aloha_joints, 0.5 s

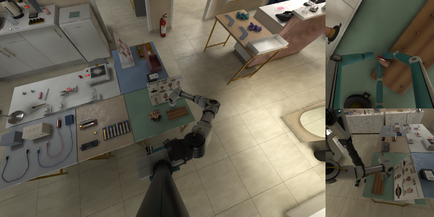R joints 52 54 -79 86 -115 68 30, 492 -300 38, 5 -4 -100, -100 -8 -5, 23, tips 0 -23 199, 14 6 201, -13 7 201. Torso joints 513. Base. Camera 33 -30 1235, 37 -13 -92, -34 -94 0
[0.912, 0.941, -1.375, 1.497, -2.007, 1.185, 0.531, 0.13, 0.000, -0.023, 0.199, 0.014, 0.006, 0.201, -0.013, 0.007, 0.201, 0.513, 0.000, 0.000, 0.000]

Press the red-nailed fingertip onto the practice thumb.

[0.792, 0.833, -1.442, 2.089, -2.652, 1.610, 1.538, 0.04, 0.000, -0.023, 0.199, 0.000, 0.005, 0.196, -0.001, 0.006, 0.197, 0.513, 0.000, 0.000, 0.000]
